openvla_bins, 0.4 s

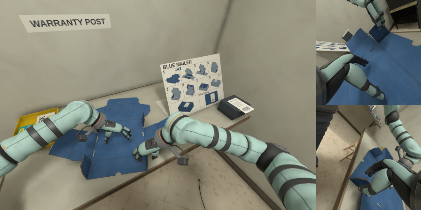R -39 194 476, -5 68 74, -100 3 -9, 35, tips 13 17 104, 18 63 105, 4 65 105. L -176 153 573, -3 77 64, -97 14 -22, 81, tips 13 11 103, 18 -89 104, 3 -90 105. Base. Head -10 30. Camera 519, 3 -77 -64

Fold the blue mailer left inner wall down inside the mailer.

127 132 132 128 128 128 74 128 131 128 128 123 128 128 123 128 128 133 133 128 128 128 255 128 128 128 128 128 128 128 128 128 128 128 128 128 128
